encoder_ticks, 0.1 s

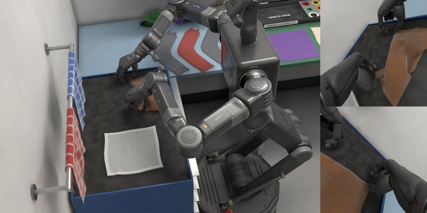R joints 82 57 -83 119 42 -59 59, 515 -177 980, 23 6 -97, 94 25 24, 25, tips 15 27 124, 23 67 125, 7 67 125, -10 40 66, -22 39 59. L joints 81 29 -76 109 56 -76 49, 475 14 980, 0 0 -100, -87 50 0, 33, tips 15 -22 124, 24 -70 126, 6 -71 125, -10 -41 66, -22 -39 60. Torso joints 295. Base. Camera 474 1300 2286, -5 -70 -72, -99 13 -6
2979,2695,1100,3404,2530,1380,2716,25,15,27,124,23,67,125,7,67,125,-10,40,66,-22,39,59,2969,2381,1181,3294,2682,1180,2609,33,15,-22,124,24,-70,126,6,-71,125,-10,-41,66,-22,-39,60,295,0,0,2048

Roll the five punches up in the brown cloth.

2978,2695,1099,3404,2527,1381,2717,27,15,25,124,24,67,125,7,67,125,-10,40,66,-21,39,58,2963,2382,1178,3294,2675,1185,2610,33,15,-22,124,24,-70,126,6,-71,125,-10,-41,66,-21,-39,60,295,0,0,2048
